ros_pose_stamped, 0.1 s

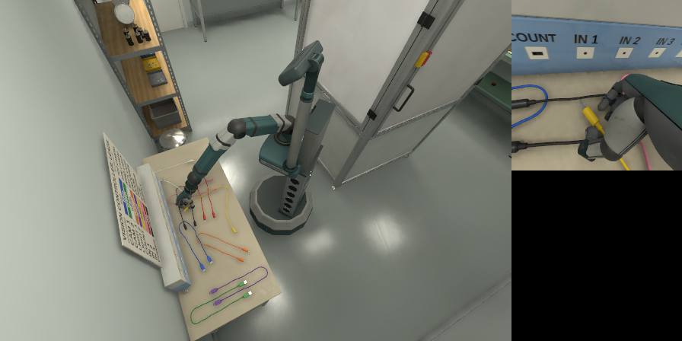R 363 625 4, -37 29 -88, 90 35 -27, 19, tips 17 24 106, 17 72 108, 7 44 74. Base. Camera -254 903 1283, 27 -47 -84, -86 -51 1
pose: {position: {x: 0.3634, y: 0.6246, z: 0.0041}, orientation: {x: -0.572, y: -0.783, z: -0.006, w: 0.244}}
gripper: {position: 0.0187}
thumb: {thumb_x: 0.0175, thumb_y: 0.0245, thumb_z: 0.1061}
index: {index_x: 0.0168, index_y: 0.0725, index_z: 0.1077}
middle: {middle_x: 0.0065, middle_y: 0.0439, middle_z: 0.0741}
base: {forward: 0.0000, left: 0.0000, turn_left: 0.000}

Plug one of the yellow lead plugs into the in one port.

pose: {position: {x: 0.3622, y: 0.6254, z: 0.0039}, orientation: {x: -0.573, y: -0.783, z: -0.005, w: 0.244}}
gripper: {position: 0.0177}
thumb: {thumb_x: 0.0172, thumb_y: 0.0243, thumb_z: 0.1066}
index: {index_x: 0.0168, index_y: 0.0703, index_z: 0.1081}
middle: {middle_x: 0.0065, middle_y: 0.0440, middle_z: 0.0736}
base: {forward: -0.0003, left: 0.0000, turn_left: 0.000}
